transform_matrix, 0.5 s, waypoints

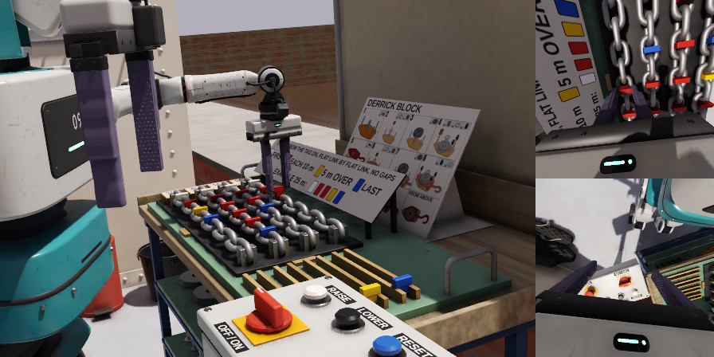R 290 -235 329, 0 0 -100, 0 100 0, 128. L 373 626 89, 0 0 -100, -88 -47 0, 33. Base. Camera 470 -797 454, -8 97 -24, 99 7 -8
right matrix: -1.000 0.000 0.000 0.290 0.000 1.000 0.000 -0.235 0.000 0.000 -1.000 0.329; gripper: 0.128
left matrix: 0.472 -0.882 -0.003 0.373 -0.882 -0.472 0.002 0.626 -0.003 0.001 -1.000 0.089; gripper: 0.033
base: 0.000 0.000 0.000

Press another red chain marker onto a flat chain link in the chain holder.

right matrix: -1.000 0.001 0.000 0.289 0.001 1.000 0.000 -0.235 0.000 0.000 -1.000 0.329
left matrix: 0.472 -0.881 0.000 0.372 -0.881 -0.472 0.002 0.625 -0.002 0.000 -1.000 0.054; gripper: 0.023
